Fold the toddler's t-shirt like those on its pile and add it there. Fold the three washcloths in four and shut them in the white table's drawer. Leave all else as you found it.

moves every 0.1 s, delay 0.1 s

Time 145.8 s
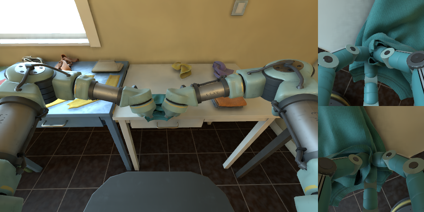C544 R515611366500579562550553432003t500490645i509504644m492504644e581540321 L485611366499579562550447569005t500511645i508496644m492495644e419542320 E500543

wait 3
Ri494498497m506498497 Lm504502498
Rt500499500i499500499m501500499 Lt500499500i499500500m501500500
Rt500495501i504503501m496504501 Lt500504501i504497502m495497502
Rt500492502i507505502m493505502 Lt500506502i507496503m493496503
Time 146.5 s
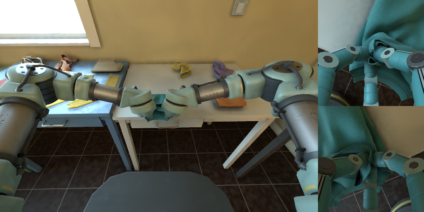C544 R515611366500579562550553432004t500489645i509504644m491504644e580541321 L485611366499579562550447569005t500512645i509495645m491495644e420543320 E500543

Ri507505502m493505502 Lt500506501i507496502m493496502
hold
Ri502501501 Li502499500
hold
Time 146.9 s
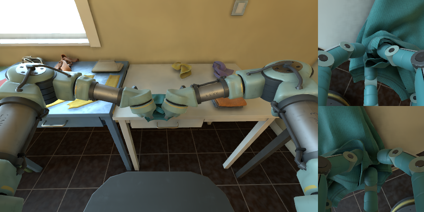C544 R515611366500579562550553432021t500482647i516509646m484509646e580541321 L485611366499579562550447569020t500518646i516491647m484491646e420543320 E500543

R500498498t500493500i506503500m494504500 L500498498t500507500i506496500m494497500
Rt500490500i508505500m492505500 Lt500510500i509495500m492495500
hold
R501498498
L500498499m498499500
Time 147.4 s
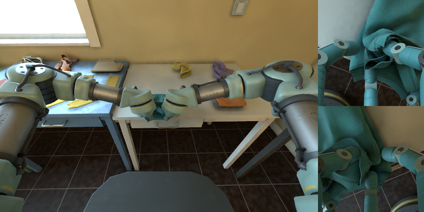C544 R515611366500579562550553432036t500473647i522513647m478513646e581541321 L485611366499579562550447569036t500527646i522487647m478487646e419543320 E500543

hold
Rm499500500
R500498499 L500498498
R500498498 L499497498
R500497498 L499497497
